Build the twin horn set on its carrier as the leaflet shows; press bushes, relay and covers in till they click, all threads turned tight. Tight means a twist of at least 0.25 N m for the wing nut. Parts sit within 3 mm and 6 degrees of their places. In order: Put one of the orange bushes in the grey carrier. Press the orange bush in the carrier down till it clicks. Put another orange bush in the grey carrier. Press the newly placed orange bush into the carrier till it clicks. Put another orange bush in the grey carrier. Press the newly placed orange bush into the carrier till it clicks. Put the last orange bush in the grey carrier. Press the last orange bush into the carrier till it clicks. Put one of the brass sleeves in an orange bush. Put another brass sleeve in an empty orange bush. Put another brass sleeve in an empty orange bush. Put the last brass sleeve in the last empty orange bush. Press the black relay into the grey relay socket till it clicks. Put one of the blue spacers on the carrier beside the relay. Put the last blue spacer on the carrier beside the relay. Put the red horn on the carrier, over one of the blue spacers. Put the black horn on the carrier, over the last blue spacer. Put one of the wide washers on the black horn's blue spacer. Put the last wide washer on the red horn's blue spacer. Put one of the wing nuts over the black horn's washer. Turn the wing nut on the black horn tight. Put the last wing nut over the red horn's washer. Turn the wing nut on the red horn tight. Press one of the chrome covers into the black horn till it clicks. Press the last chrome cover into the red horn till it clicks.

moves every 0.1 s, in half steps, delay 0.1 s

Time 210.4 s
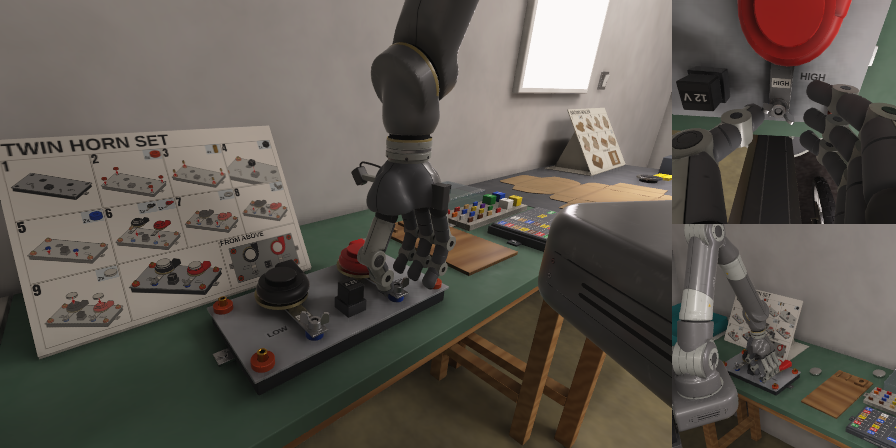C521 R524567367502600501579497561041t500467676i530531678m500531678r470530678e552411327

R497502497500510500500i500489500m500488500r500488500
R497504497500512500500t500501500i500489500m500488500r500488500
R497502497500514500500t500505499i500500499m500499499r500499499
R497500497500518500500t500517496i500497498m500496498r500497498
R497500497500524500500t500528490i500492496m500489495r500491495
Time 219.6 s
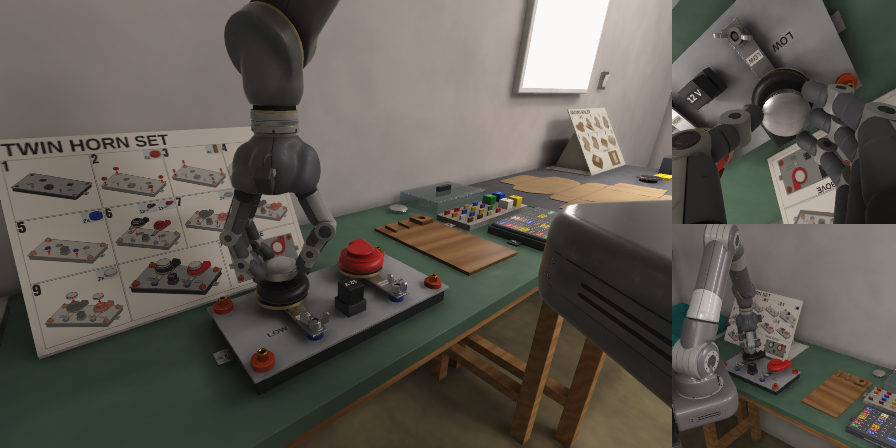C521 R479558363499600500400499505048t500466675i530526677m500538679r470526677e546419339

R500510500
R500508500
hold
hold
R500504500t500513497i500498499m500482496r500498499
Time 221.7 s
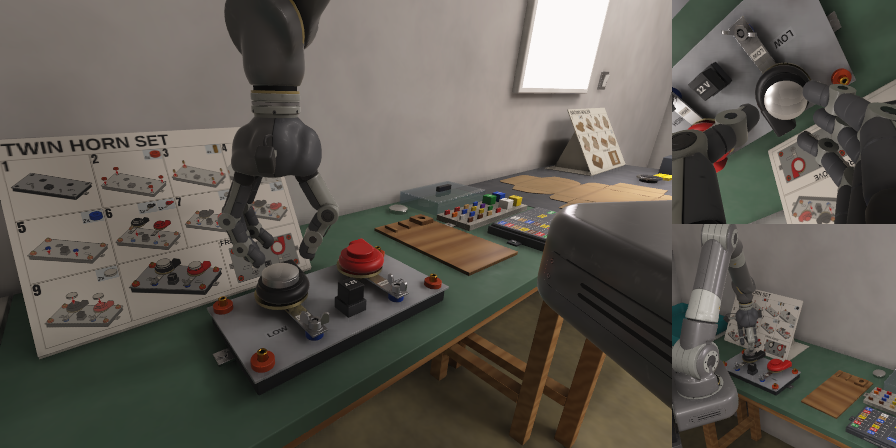C521 R480551364498600501400498503059t500461675i530530676m500543678r470530676e549416338

R556486609499470498500t500498500i500508501m500497500
R559504610499468498500r500504501
R560512612500466500500t500499500r500502500
R559512614500466500500
R559510614500468500500
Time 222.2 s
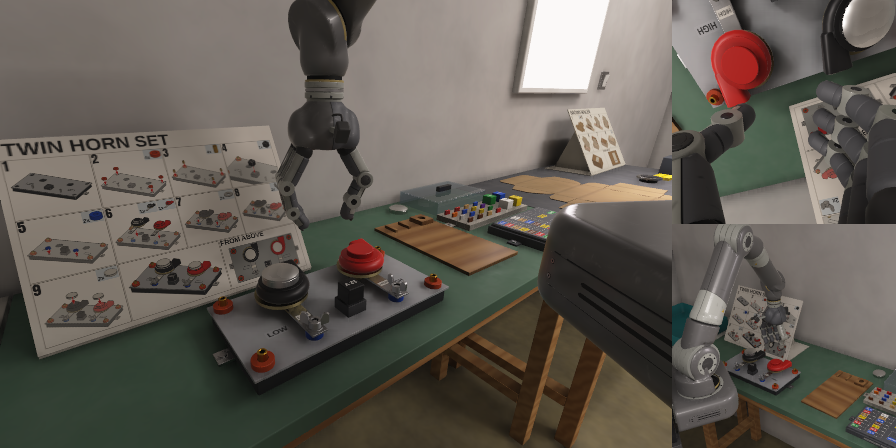C521 R496549394499600499404498473060t500458676i530540678m500541678r470540678e558417347

R560510614502468499500
R560510614502466499500
R558510613502466499500
R558510613500468500500
R560510612500468500500
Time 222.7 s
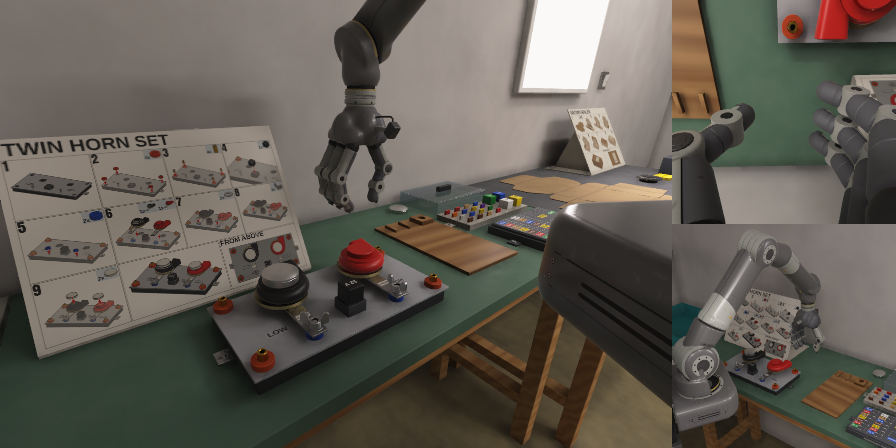C521 R512552425499600499417499444061t500457676i530540678m500541678r470541678e566425364

R560510612503468501500
R560510612503466501500
R560510612502466499500
R559512614502468499500
R558512613502468499500
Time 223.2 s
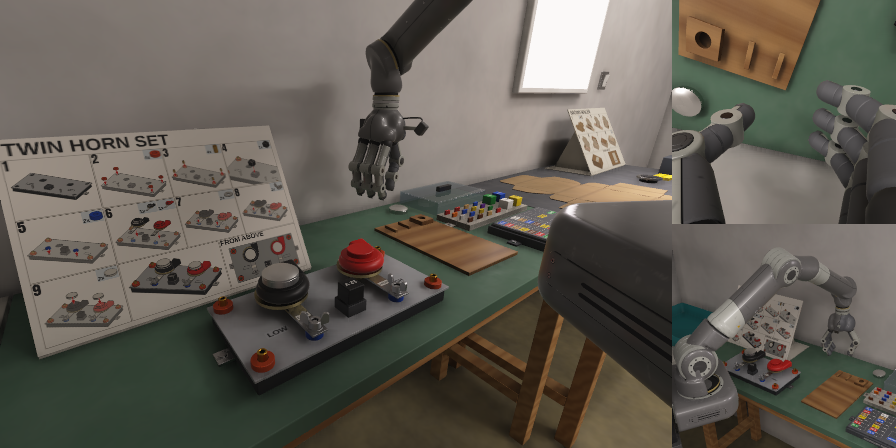C521 R529555456499600498439498421061t500457676i530540678m500541678r470541678e574440380

R556512609502468499500
R549512595503470501500
R540512579503474501500
R535514570502478499500
R528530560502484499500
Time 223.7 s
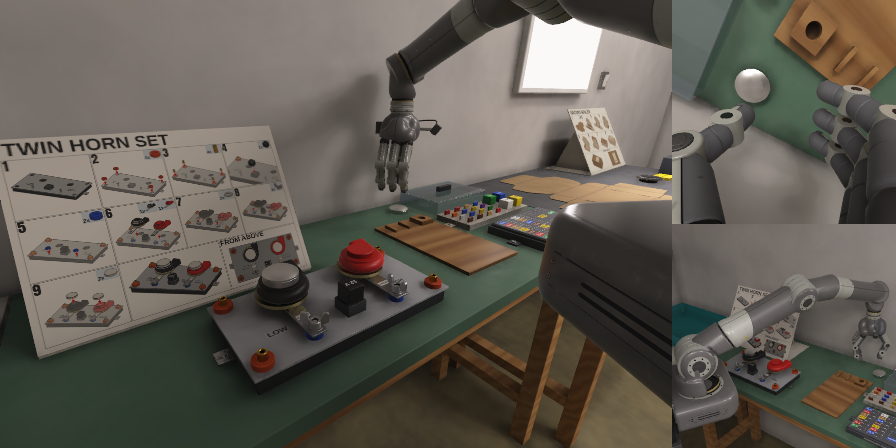C521 R543558483499600498463498407061t500457676i530540678m500541678r470541678e576463393

R522548545502490499500
R512552525502494499500
R502548510
R499528503
R500510500
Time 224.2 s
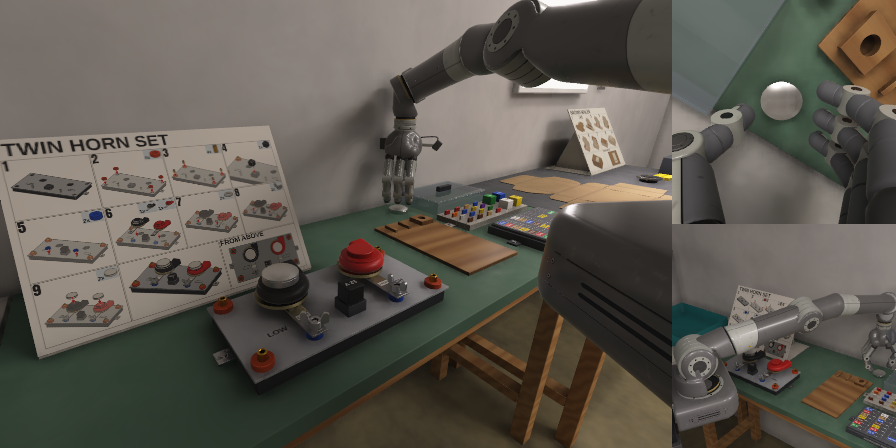C521 R546571491500600498470498405061t500457676i530540678m500541678r470541678e573485398

hold
hold
R499514503
R497526503
R496532501
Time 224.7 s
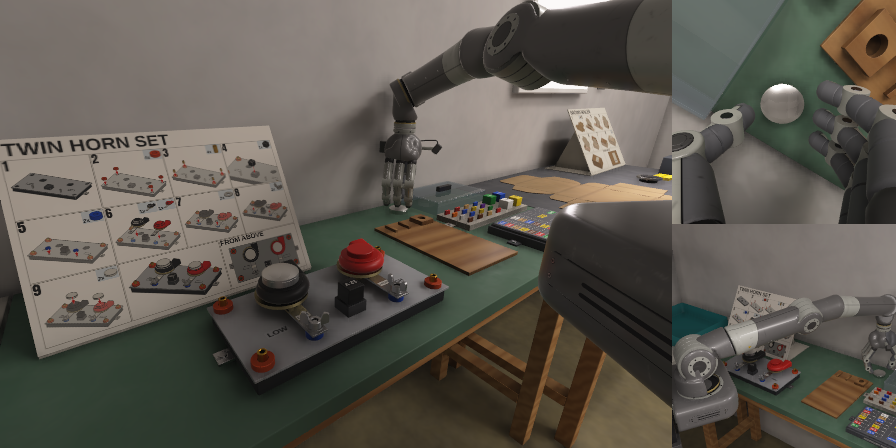C521 R546573491500600498469498405061t500457676i530540678m500541678r470541678e573486398

R498528501
R502520499
R502514499
R500508500
hold
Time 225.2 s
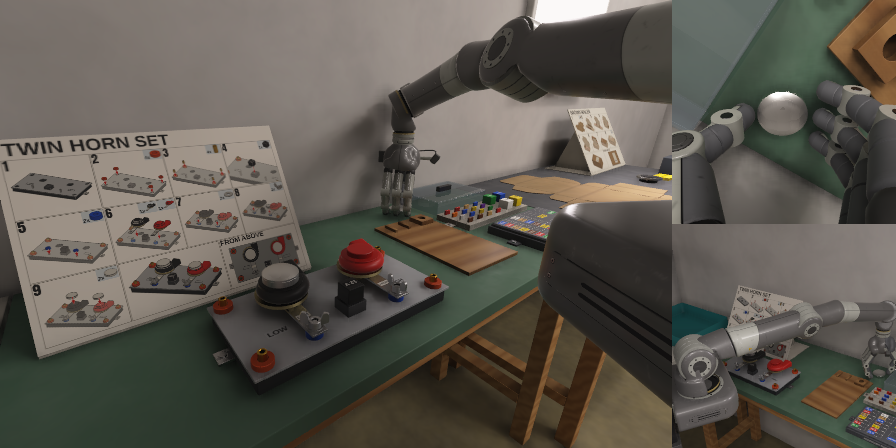C521 R546578491500600498469498405060t500457676i530540678m500541678r470541678e572490399

hold
Rt500499500
Rt500504500i500496500m500496500r500496500
Rt500512500i500488500m500488500r500488500
Rm500488500
R500502500500500500500t500512500i500489500m500488500r500488500
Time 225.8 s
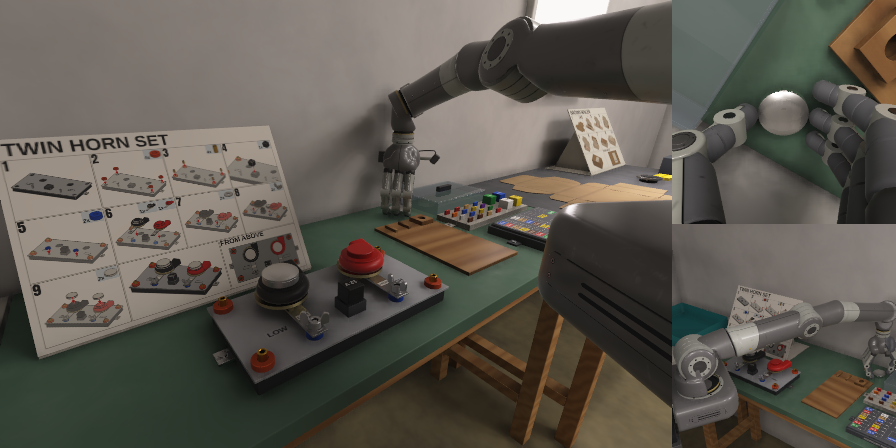C521 R546578491500600499469499405050t500462676i530534678m500535678r470534678e572491399

Rt500502499i500502500m500498499r500502500
R501502497t500505498i500503500m500495498r500502500
Rt500510497i500501499m500492497r500501499
hold
R500496500t500512497i500496499m500489498r500496499
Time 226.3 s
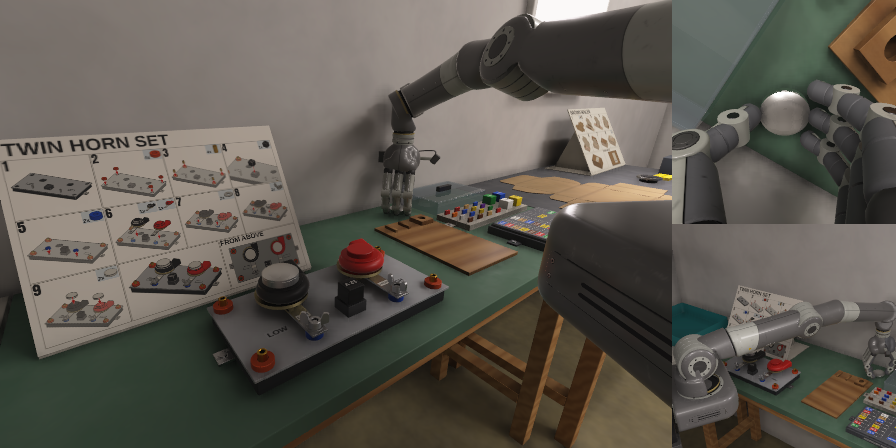C521 R546578491500600499469499405049t500464676i530531677m500536678r470530677e572490399

R500468500
R499432498i500497500m500487498
R496402491m500486497r500498500
R493398477500502500500i500498500m500485497
R487430462500510500500
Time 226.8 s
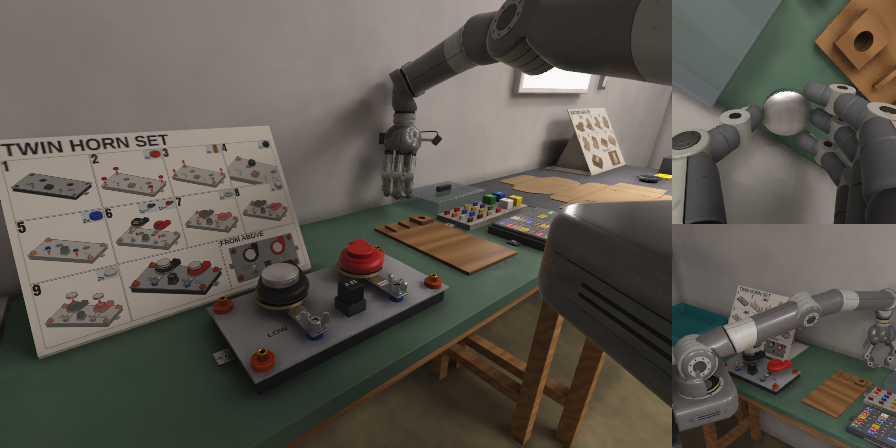C521 R546563490500600499469499405048t500466675i530527677m500538679r470527677e573480397

R483466447498518501500
R480484439498522501500
R477486432500524500500
R470492413500528500500
R464498400498530501500
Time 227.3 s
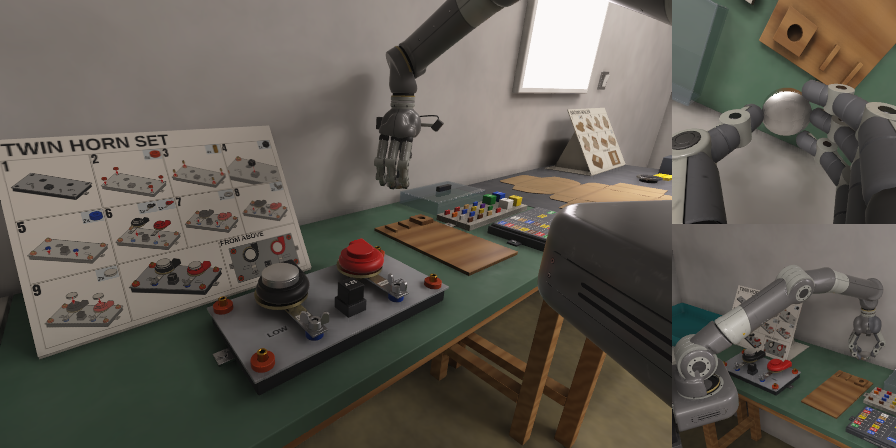C521 R540554473499600500451500413048t500466675i530526677m500538679r470526677e577455389

R463500392498532501500
R462500388498534501500
R461500386498534501500
R463500386497534499500
R463500386497534499500
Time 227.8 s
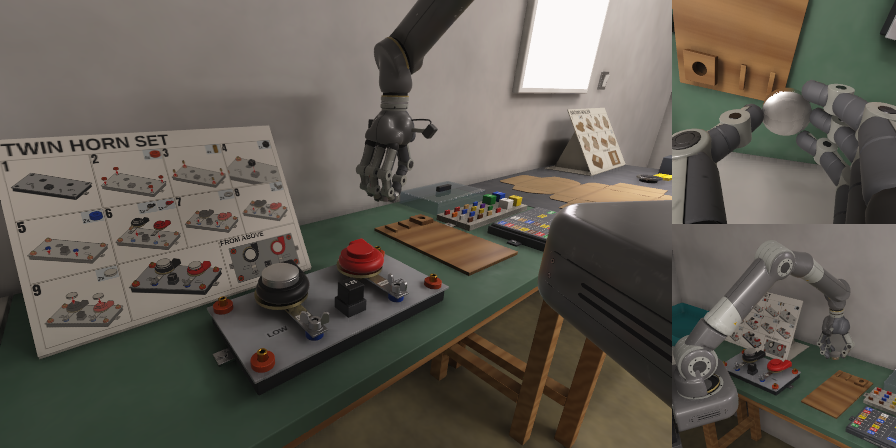C521 R530554443499600500427499432048t500466675i530526677m500538679r470526677e576433374

R461498386498536501500
R461500386498536501500
R462500388498534501500
R462500388498534501500
R462498388498534501500
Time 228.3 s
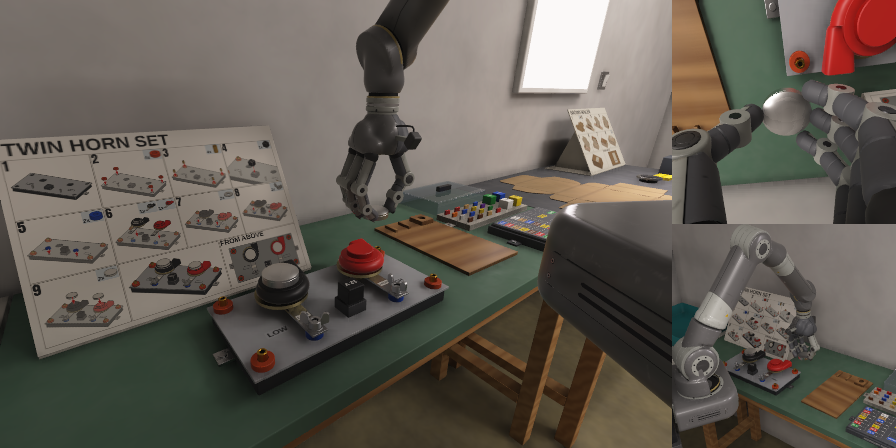C521 R519554412499600501408499460048t500466675i530526677m500538679r470526677e570420358

R463500392497536499500
R468504403497532499500
R476510428498522501500
R486512454498512501500
R494508479
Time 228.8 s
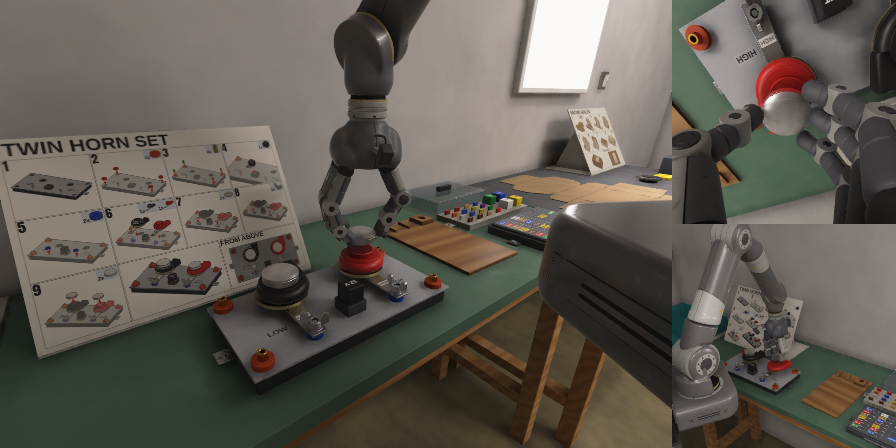C521 R510556386499600500401499487048t500466675i530526677m500538679r470526677e563414344

hold
hold
hold
R500502500
R502506499
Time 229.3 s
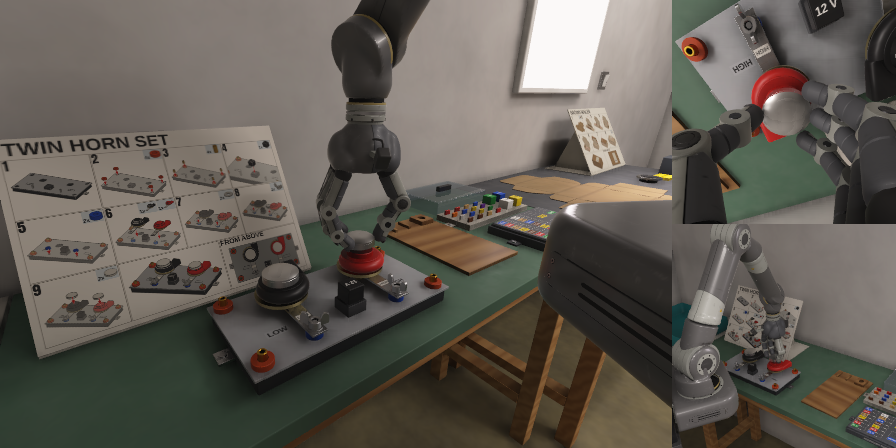C521 R510557385499600500401499487048t500466675i530526677m500538679r470526677e563414344

R502508499
R502510499
R502510499
R502508499
R500508500
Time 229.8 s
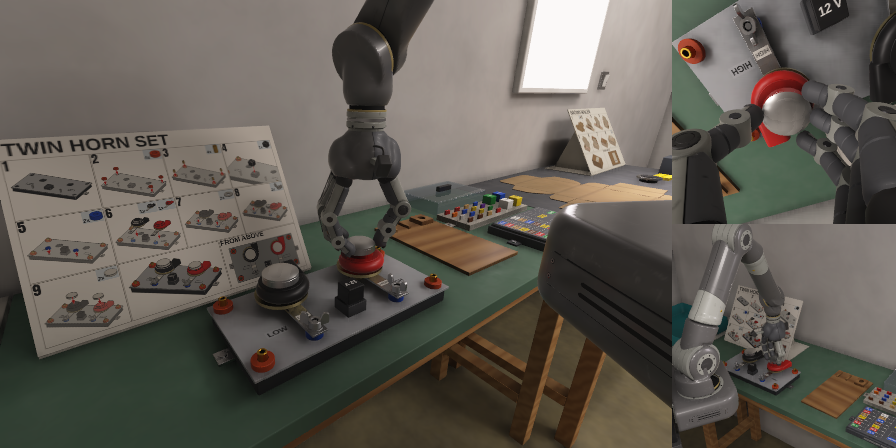C521 R510559385499600500401499487048t500466675i530526677m500538679r470526677e562415346

R500510500
hold
Rm500484497r500499500
hold
hold
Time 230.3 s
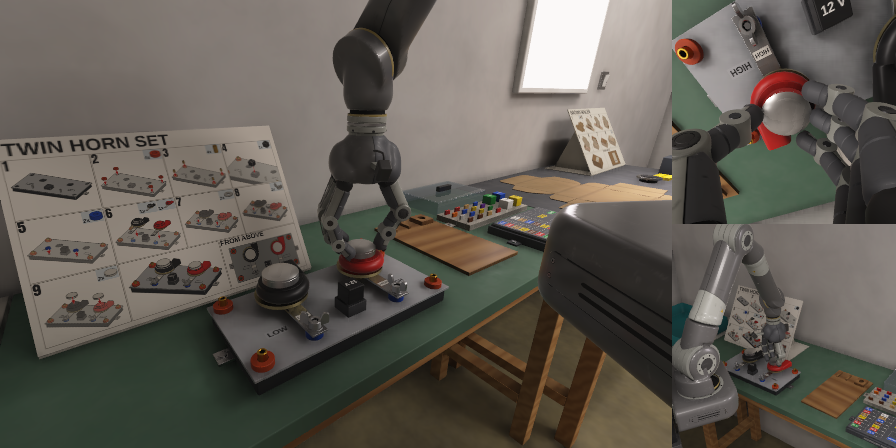C521 R510560385499600500401499487048t500466675i530526677m500537679r470526677e562416347

hold
R500506500
R500510500t500517496i500495499m500480495r500496499
R500512500t500528491i500490497m500475493r500491497
R500516500t500529490i500490497r500491497
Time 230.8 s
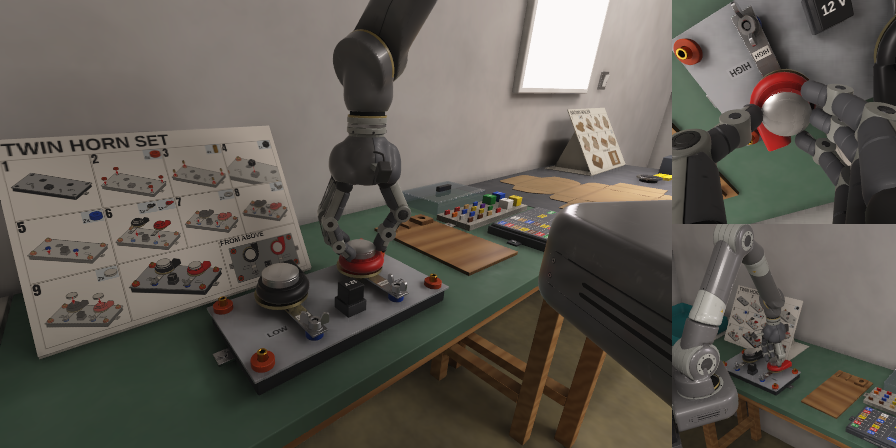C521 R510561385499600500401499487047t500466675i530524676m500537678r470523676e561416347

R500520500t500529490m500473493r500493498
R497522499t500530489m500476495
R497520499
hold
hold
R497506499t500515496i500496499m500488498r500497499
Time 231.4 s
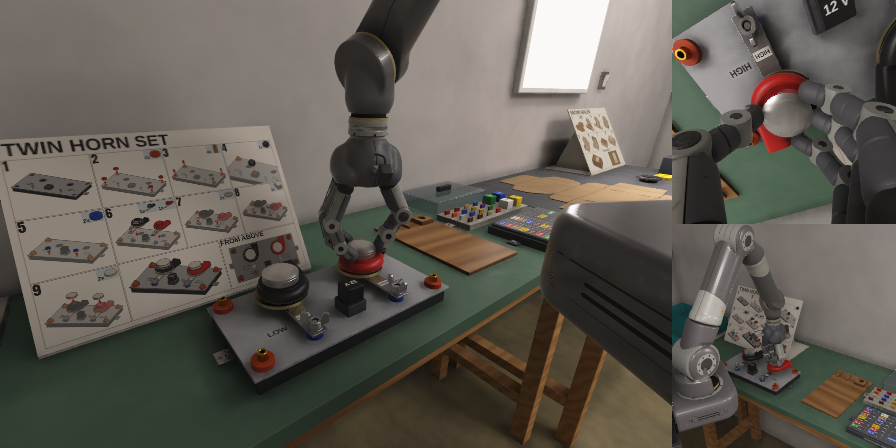C521 R511562385498600500401498487046t500468675i530522676m500537678r470520675e561416347

R497494499t500499500i500499500m500499500r500499500
R497494499t500498500i500501500m500501500r500501500
R498490501t500498500i500503500m500502500r500503500
R500458500t500498500i500504500m500504500r500505500
R500424500t500493500i500513501m500507500r500514501
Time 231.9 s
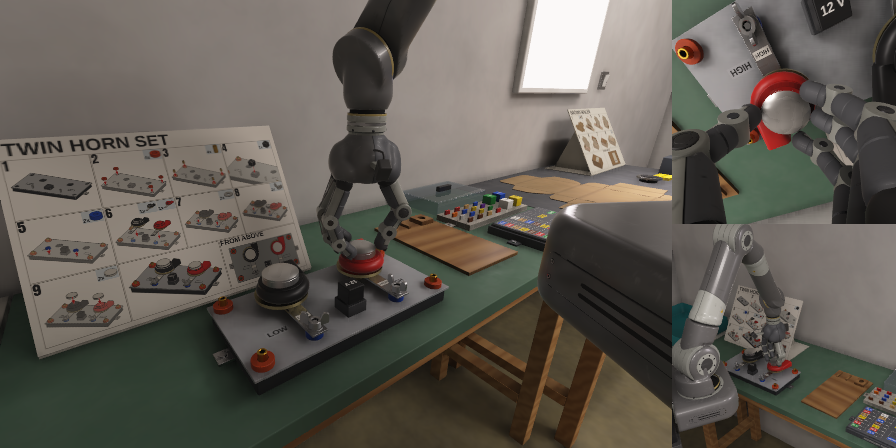C521 R510557385499600500401499487052t500464675i530525676m500540678r470523675e563414345

R507394495t500484500i500522501m500515499r500524502
R514386486t500479500i500526501m500519499r500528502
R538412459t500484500i500520501m500512500r500521501
R561448437499500498500m500504500
R562484439m500498500r500505500
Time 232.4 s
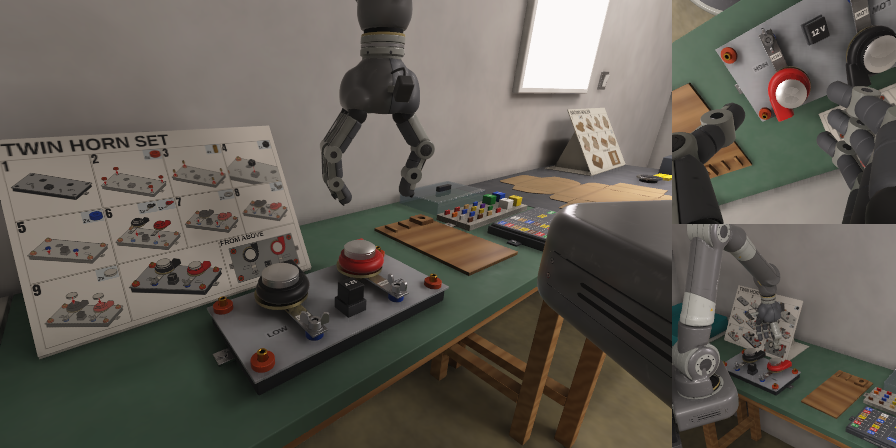C521 R516534379499600500401499487089t500445676i530552678m500558678r470552678e573405328

R546508454499502496500i500502500
R523512478
R506504493
hold
hold
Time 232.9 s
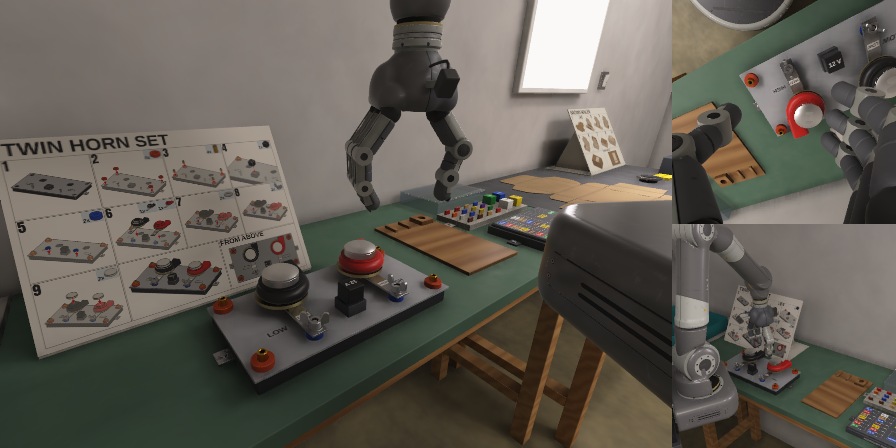C521 R524534370500600500401500488089t500443675i530555678m500556678r470555678e579402317

hold
hold
hold
hold
hold
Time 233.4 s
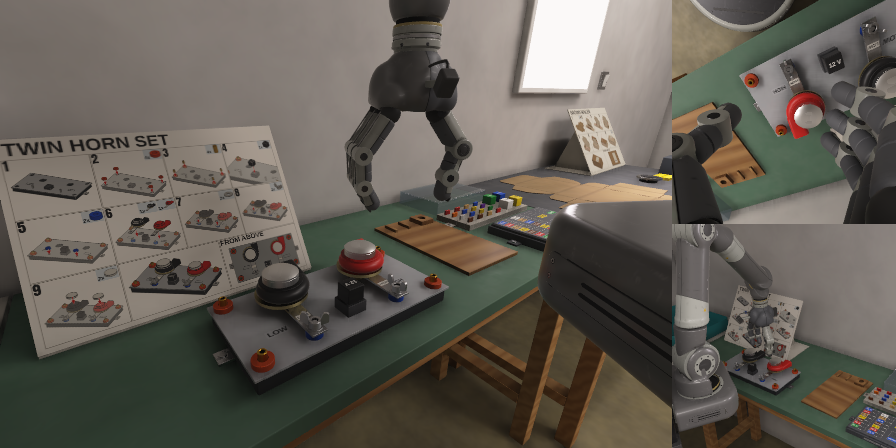C521 R524534371500600500401500488089t500443675i530555678m500556678r470555678e579402317

hold
hold
hold
hold
hold
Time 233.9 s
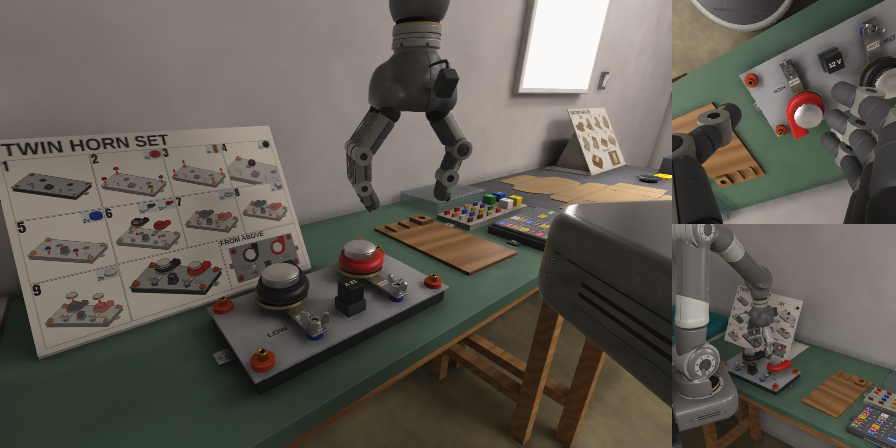C521 R524534371500600500401500488089t500443675i530555678m500556678r470555678e579402317

done
